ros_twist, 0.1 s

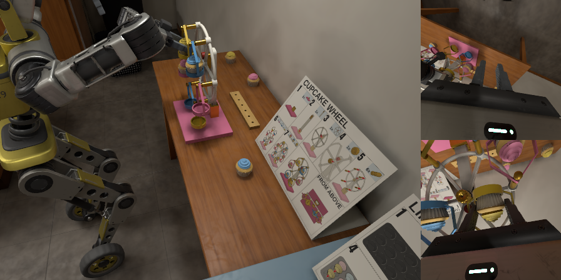R 525 -78 300, 82 -20 -54, 24 97 0, 58. L 318 202 372, 18 -29 -94, 18 95 -26, 24. Base. Camera 117 -960 768, 36 62 -70, 86 -50 0

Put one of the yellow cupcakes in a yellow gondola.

right_twist: {linear: {x: 0.001, y: 0.000, z: -0.003}, angular: {x: 0.00, y: 0.00, z: 0.00}}
right_gripper: {position: 0.072}
left_twist: {linear: {x: 0.000, y: 0.000, z: 0.000}, angular: {x: 0.00, y: 0.00, z: 0.00}}
left_gripper: {position: 0.024}
cmd_vel: {linear: {x: 0.000, y: 0.000}, angular: {z: 0.00}}
